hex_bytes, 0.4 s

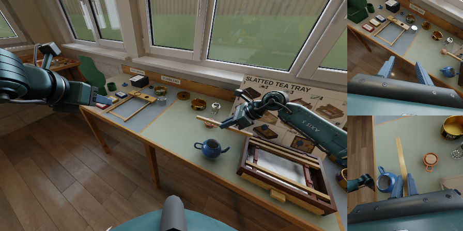R 220 388 413, -53 80 30, 50 0 87, 12. L -230 209 330, 13 67 73, 98 0 -18, 56. Base. Head 0 39. Camera 1317, 0 63 78, 100 0 0

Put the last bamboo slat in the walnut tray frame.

800800800800800800FFF8008008008008008007EB4E16455D8800800
